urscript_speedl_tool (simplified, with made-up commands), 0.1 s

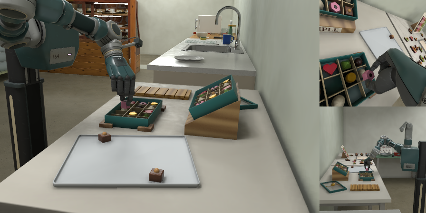R -100 271 964, 0 100 0, 51 0 -86, 14, tips 15 24 124, 15 64 125, 7 44 69, -10 41 61, -22 40 55. Base. Camera 352, 1 29 96, 100 -3 0

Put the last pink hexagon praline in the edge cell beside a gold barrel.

speedl(in_tool([0.002, -0.138, 0.062, 0.01, 0.01, -0.16]), a=5)
rq_move(254)
set_thumb([0.000, 0.000, 0.000])
set_index([0.000, 0.000, 0.000])
set_middle([0.000, 0.000, 0.000])
set_ring([0.000, 0.000, 0.000])
set_little([0.000, 0.000, 0.000])
set_base([0.000, 0.000, 0.00])
